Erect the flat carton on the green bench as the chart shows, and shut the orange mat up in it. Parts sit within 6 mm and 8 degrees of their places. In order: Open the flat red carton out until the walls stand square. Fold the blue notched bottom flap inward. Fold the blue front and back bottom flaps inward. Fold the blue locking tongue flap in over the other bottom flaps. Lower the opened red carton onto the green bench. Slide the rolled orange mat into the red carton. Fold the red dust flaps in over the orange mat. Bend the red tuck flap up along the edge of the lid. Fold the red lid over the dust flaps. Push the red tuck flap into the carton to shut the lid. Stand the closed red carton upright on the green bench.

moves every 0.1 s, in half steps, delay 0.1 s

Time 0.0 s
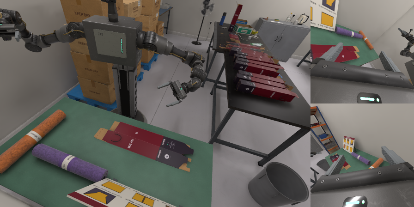C543 R321578427549513414413497450110e283619522 L523630406412514456454457578110e590618503

hold
Le494516499
Le486538497
Le479554493
Le476558490
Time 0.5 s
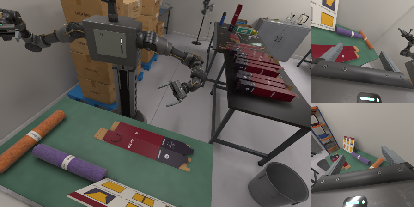C543 R321578427549513414413497450110e283619522 L523630406412514456454457578110e588624503

Le473558485
Le470558480
Le467558475
Le466556473
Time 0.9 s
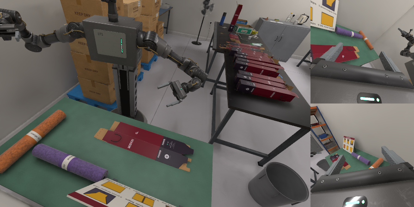C543 R321578427549513414413497450110e283619522 L523630406412514456454457578110e582636499

Le465552468
R513504491501498496500 L500496494499502498460e476532463
R548518465508490484500 L496484474495510488460e514474454
R586532439514484470500 L491474454490516481460e539428436
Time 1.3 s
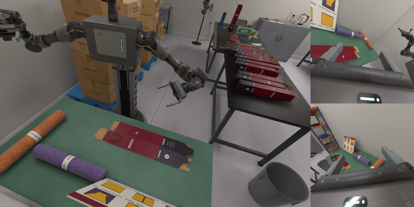C543 R324579424551512415414502448110e283619520 L523629404411516457455460580096e578641492

R608536426517480465500 L486468443487520478460e543408422
R615534430517480467500e518526414 L477472443485522480500
R622526442515478473500e525528395 L470472447485522480500e515422415
R625518453515476481500e533526385 L465476452487522480500e503432414
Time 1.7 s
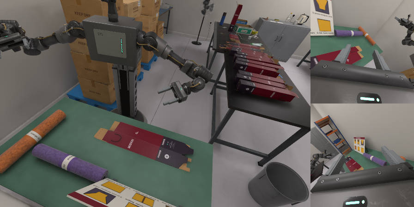C543 R346586411565509424425526439110e285623505 L518623393408526469463474589056e585624476

R632514461514474487500 L457478456486524482500e492442411
R635510466513474489500 L453482459486524484500e481452411
R637508473513476491500 L448488462487524484500e473460413
R636504483514476495500 L442490467487524486500e468464415
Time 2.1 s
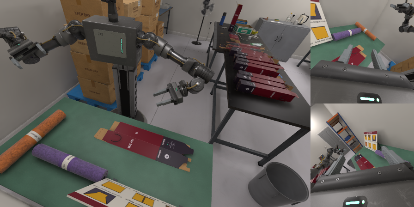C543 R376588403578510439440539430110e295626482 L508620384408535483478487597056e582614458

R640504494512476503500 L439492472489526487500e463462420
R640504503510476509500 L436494475488526489500e462460424
R638506508510476511500 L435496479488524489500e462460430
R637506514510476511500 L434500483490526489500e458458438
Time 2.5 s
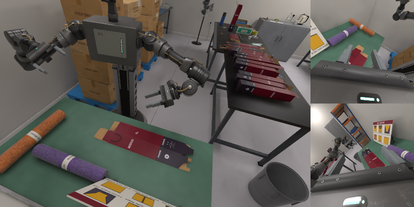C543 R403589403587518454450541424110e308623460 L495619379409541497495497600056e574606443

R635510522507478512500 L433502487490526491500e458458440
R633516530506478516500 L432506491490526491500e457458444
R629524535504480524500 L431508495492524492500e455462449
R624530540503482530500e576424429 L432512499491524494500e457466452
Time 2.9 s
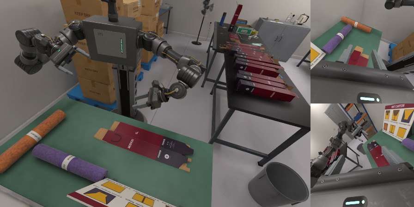C543 R430593409589531467457539419110e325617443 L481620377412547510512502599056e565598431

R622540548502482533500e570406435 L433518504493524494500e453470457
R611552549499484537500e574404445 L438524509495522495500
R601568548493488544500e587392450 L438528515499522496500
R586582543489492553500e598374457 L440532518501522496500e452488463
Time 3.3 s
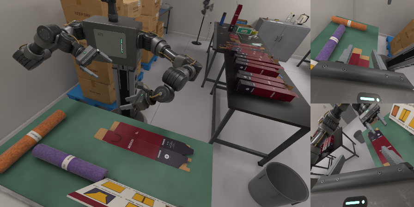C543 R450603417582551475457527414110e341598431 L470624379416550521527504596056e556594423

R563600535482496562500e605358469 L441536520501522494500
R534604519477500564500e613354485 L445536521501522496500
R497598495469506564500e606350504 L445538523501522496500
R468584471464512561500e610354522 L445538523503520497500
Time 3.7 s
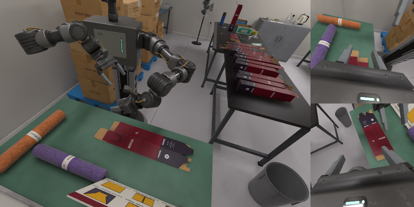C543 R458623421555576465452494413110e362569428 L459632383421551534541503591056e545593416

R445574455460514558500e615372533 L443538521503520495500e439490472
R442560452464512551500e609414532 L452534519501518496500e448488476
R460534469477508533500e571458520 L470520511
R485512488
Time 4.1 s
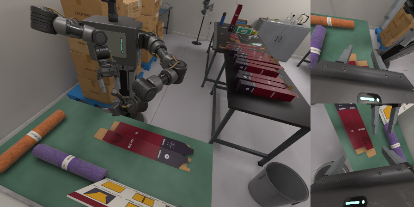C543 R448635413524578443453458422110e381551433 L449638387427553544552501586056e535592411

L500502500500500498500
hold
hold
hold
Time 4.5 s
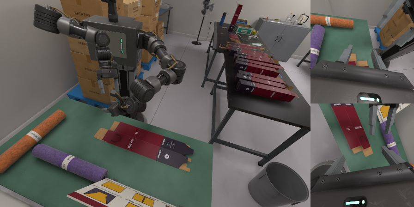C543 R448635413524579443453458422110e382551433 L449638387428553544552500586056e535592411

hold
B500500501
B500500506
B500500514
B500500523
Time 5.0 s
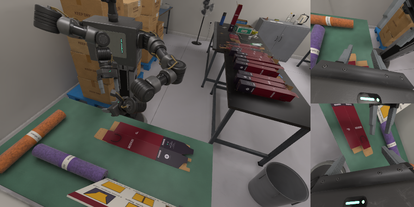C543 R450635413525579443455458421110e384551432 L452638387427553543550500586056e537592413

B500500532
L504500501 B500500541
B500500548
R502500500 B500500555
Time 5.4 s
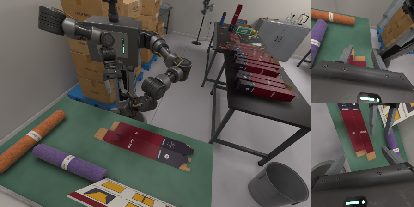C543 R463635415531579447464458417110e395551427 L468638389423553534540500592056e549592425

B500500561
R501498502 B500500567
L501500502 B500500574
B500500577
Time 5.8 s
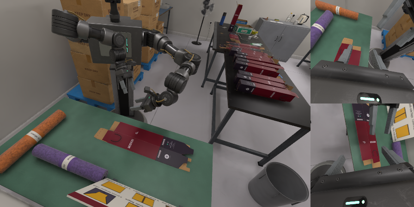C543 R482635420540579453478458412110e415551420 L491638396418553521524500597056e567592448

R501500502 B500500580
L500498500 B500500584
B500500583
B500500585
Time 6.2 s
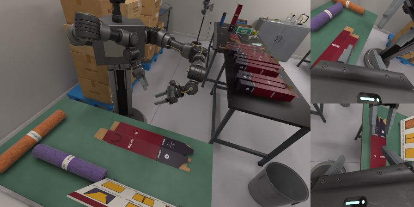C543 R506635434550579463500458409110e442551418 L520638412415553501501500600056e582592481

B500500584
B500500583
B500500582
B500500577
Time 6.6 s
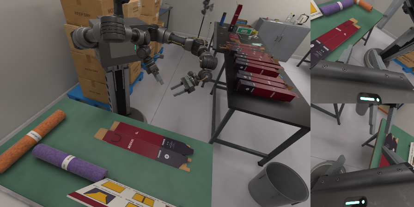C543 R527635453557579476522458412110e468551422 L546638435418553480476500597056e589592517

B500500573
B500500566
B500500561
B500500555
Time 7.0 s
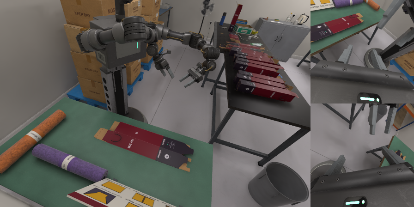C543 R540635473561579489540458418110e489551430 L563638460424553463457500590056e588592547

L499500498 B500500548
R499500498 B500500539
L497500497 B500500532
B500500523
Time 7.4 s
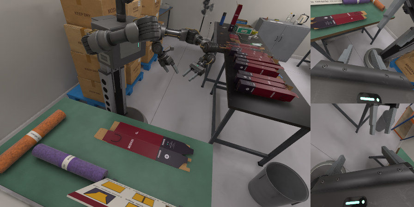C543 R547635487562579497550458425110e500551436 L571638477429553453445500583056e585592565

B500500514
R499500498 L499500496 B501500505
B506500500
B515500500
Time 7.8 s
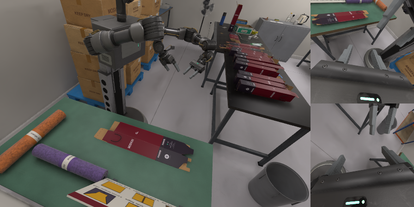C543 R548635490562579499553458426110e503551437 L573638481431553451442500581056e584592568

B525500500
B535500500
B544500500
B552500500
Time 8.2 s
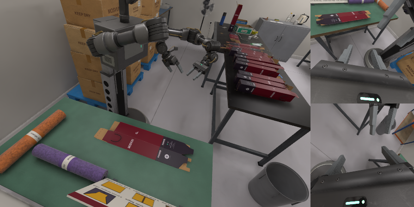C543 R558634484562579499553458426110e515551430 L582638475431553451442500581056e596592561

B558500500
B564500500
B568500501
B570500501
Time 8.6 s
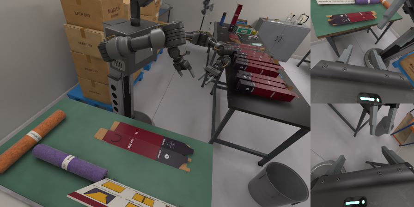C543 R582635468562579499553458426110e537551416 L607638459431553451442500581056e618592547

B570500501
B569500500
B566500500
L498498501 B562500500
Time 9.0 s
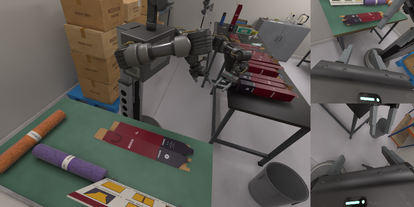C543 R605635455562579499553458426110e562551400 L629638445431553451442500581056e643592531

B558500501
B551500501
B543500500
B534500500
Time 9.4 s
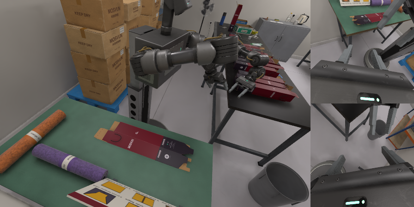C543 R627635441561579500553458426110e581551388 L651639432431553451442500581056e661592520

B524500500
B514500500
B505500498
B500500493
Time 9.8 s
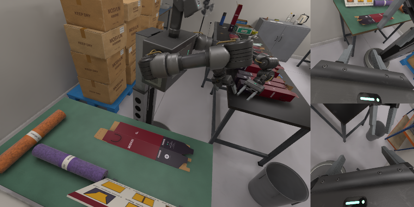C543 R632635437562579500553458426110e587551384 L657638428431553451442500581056e667592516

B499500483
B500500472
R500500494 L500502494 B500500461
B500500452
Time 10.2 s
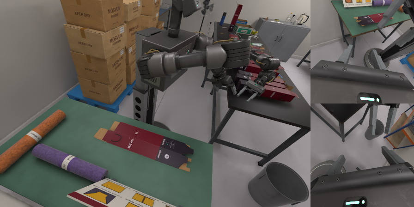C543 R629635430561579495548458423110e580551380 L652638419428553456448500585056e670592505

B500500443
L496498499 B500500437
R498498500 B500500430
B500500426
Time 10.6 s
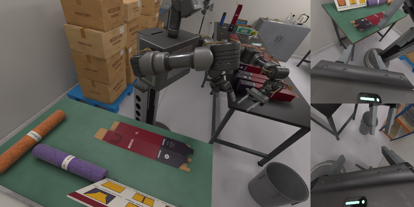C543 R620635413560579485535458416110e562551371 L642638399422553468462500592056e673592478

L499500498 B500500421
R498500500 B500500419
B500500418
B500500417
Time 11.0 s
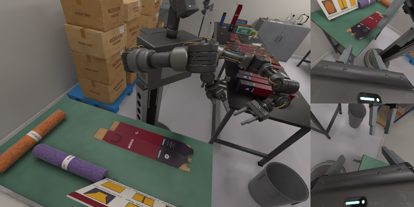C543 R601635390554579470512458410110e536551365 L618638370416553489487500599056e670592442

B500500419
B500500422
B500500427
B500500433
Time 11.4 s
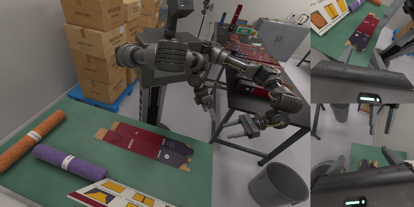C543 R582635376547579460493458409110e511551364 L595638353416553507508500600056e658592409

B500500440
L501498502 B500500446
B500500455
L502500500 B500500466
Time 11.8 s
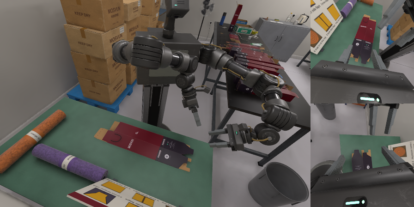C543 R563635366539579452477458412110e494551368 L571638342418553522526500597056e646592389

R504500501 L504500501 B500500475
B500500485
L504498501
R501500502
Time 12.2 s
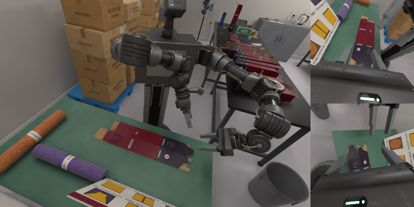C543 R558635364536579450472458414110e488551369 L565638339420553526531500595056e642592383

L502500500
hold
hold
hold
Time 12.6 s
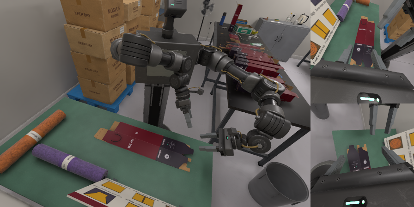C543 R558635365536579450472458414110e489551370 L565638339419553526531500595056e642592383

R500502500 L500502500
R500512500e500514500 L500512500e500514500
R500530500e500530500 L500530500e500530500
R500546500e500546500 L500546500e500546500
R500556500e502554499 L500556500e500552500
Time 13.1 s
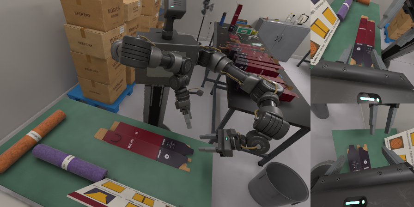C543 R558639365536579450472458414110e489557369 L565642339420553526531500595056e642597383

R500558500e502556499 L500556500e500552500
R500552500e500552498 L500552500e500550500
R500548500e500548500 L498548500e500548500
R498544501e500544500 L498544501e500548500
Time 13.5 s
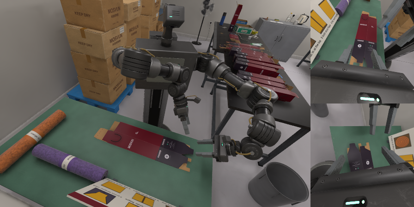C543 R558651365536579450472458414110e489567369 L565654339419553526531500595056e642607383

R498534500e498536501 L500534502e500540500
R500516500e495520503 L500516500e502524500
L500504500
hold
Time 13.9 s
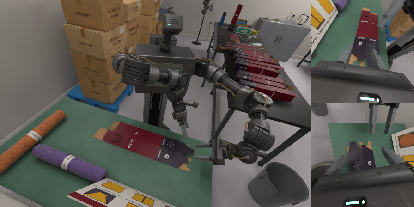C543 R558655365536579450472458414110e489572370 L565659339419553526531500595056e642613383

hold
hold
R500502500
R499520498 L496520493
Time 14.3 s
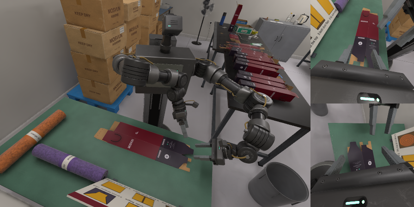C543 R558655365536579450472458414110e489572370 L565659339419553526531500595056e642612383

R497558489 L487556478501498502500
R494594484 L485592469
R492610482 L497610472500500500500
R493592488 L508594484499502498500
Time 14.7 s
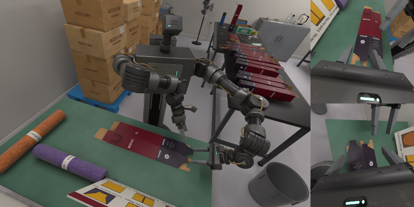C543 R557668363536579450472458414110e490585365 L563671335419552526530500595056e635618379

R495548497 L509550496e485510492
Le498498500
R499498504
L500500500
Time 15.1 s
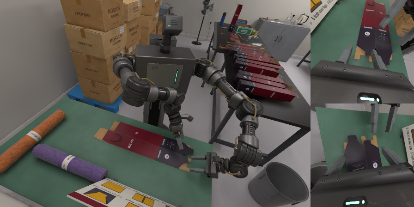C543 R556677362536579450472458414110e490590364 L564680334419553526531500595056e633620378

R502504500 L500506500
R509516504 L505536514e514514510
R516532510 L511566532
R520542511 L511570532
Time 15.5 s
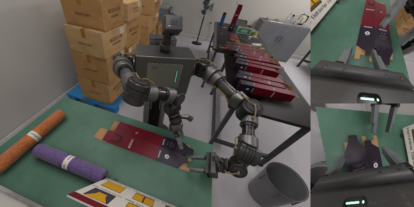C543 R558680363536579450472458414110e492593364 L565687337420553526531500595056e635623380

R517540506 L506552516
R510532501 L501538502
R499522496 L498532501
R493512488 L501526502
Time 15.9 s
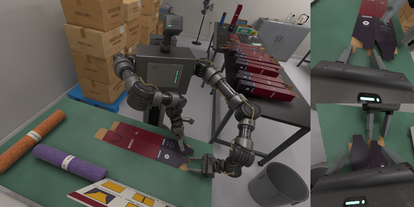C543 R560686363536579450472458414110e495599364 L566693339419552526531500595056e635627380

R493504478
R496494474 L504526499
R498482477
R497476479507500498500
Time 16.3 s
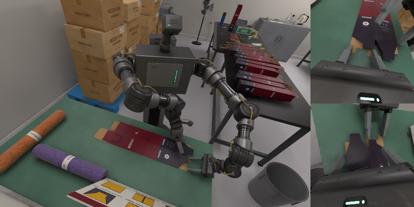C543 R559685360536579450473458413110e491598363 L566693339418551526531500595056e634627380

R497476472514502495500
R492480467520502493500
R485484463525502492500e424492483
R478488464525502492500
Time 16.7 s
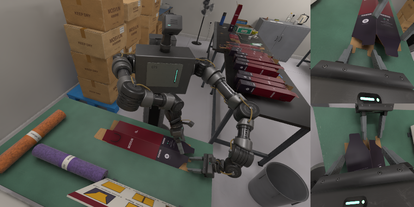C543 R558681357539583460471469409110e479596360 L566693339418551526531500595056e634627380

R476492463525502490500
R478498465527500490500
R478506464527500490500
R481514462524500494500
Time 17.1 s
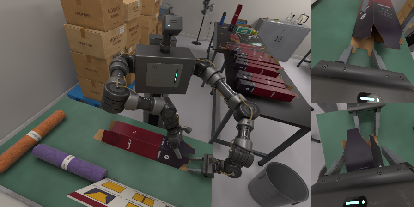C543 R553680351545586477470491405110e464599358 L566693339418551526531500595056e635627380

R483518461518500494493
R484520459511500499500
R483522461 L502526500
R484524481500502500493
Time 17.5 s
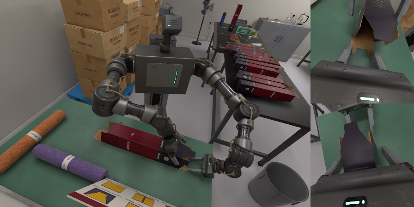C543 R550683344548587485470500405103e459603357 L566693339418551526531500595056e635627380

R488526505
R492520515500500500493
hold
R500504498500500500493
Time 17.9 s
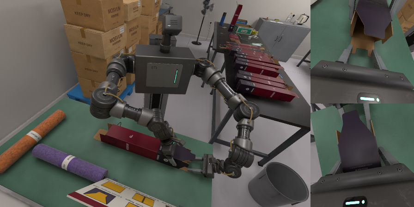C543 R548686346548586485469500405092e457606357 L566693339418551526531500595056e635627380

hold
R502502499502500500493
hold
R502502500
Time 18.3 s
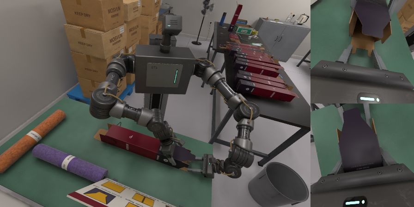C543 R548686345548586484469500405085e457606357 L566693339418551527531500595056e635627380

hold
R502502500502500500493
hold
hold
L506506501
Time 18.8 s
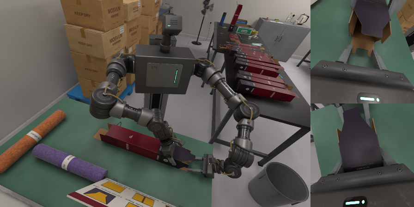C543 R548686345548586484468500405085e457606357 L566693339418551526531500595056e635627380

R504502501 L511488499
L527484490e512470501
R501496502500498498500 L539480483496498499500e516464502
R495468503498498491500 L531466477484490496500
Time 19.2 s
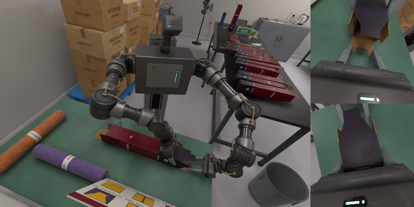C543 R548686345548586484469500405085e456606357 L571691337419553526530500595056e637623381

R491432504494500482500 L510440468470478495500
R486410505491500477500 L495420464462472495500
R483412508493500478500 L488422468464472495500
R488444505496500484500 L466452487476480496500
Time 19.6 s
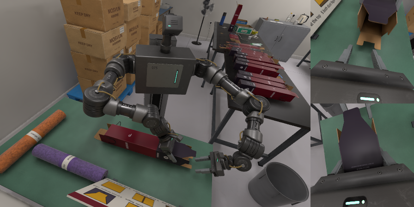C543 R546671346559578480469500405085e445601358 L571678331419559500515521597056e651619390

R496480501 L447488507
L443506514
L458500512
L471480509
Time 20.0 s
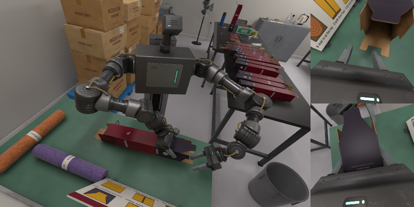C543 R545668346561577480469500405085e442600359 L561676332420559494511524596056e651620390

L477464511
L470458511
L464466511
L465482510
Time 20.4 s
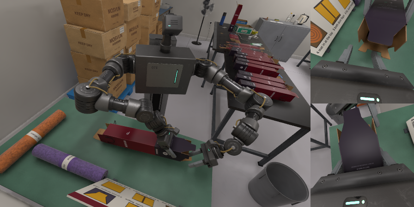C543 R545668346561576480469500405085e442601359 L556669334420560495512524596056e650617389

L469490509
L482496508
L493498504
hold
